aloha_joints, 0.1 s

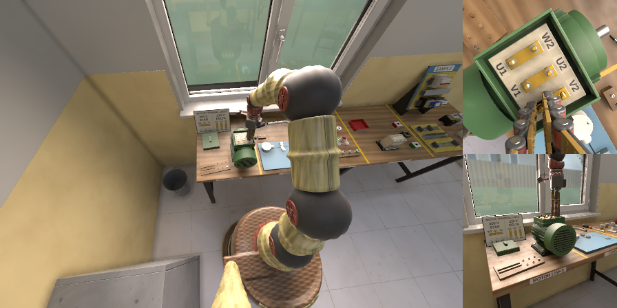R joints -1 15 31 90 1 45 119, 598 11 204, -1 1 -100, 88 -48 -1, 6. Torso joints 254. Camera 45 185 950, 51 -6 -86, -11 -99 0
[-0.014, 0.254, 0.543, 1.566, 0.010, 0.782, 2.077, 0.05, 0.254]

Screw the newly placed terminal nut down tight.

[-0.018, 0.255, 0.540, 1.562, 0.000, 0.789, 2.489, 0.12, 0.254]
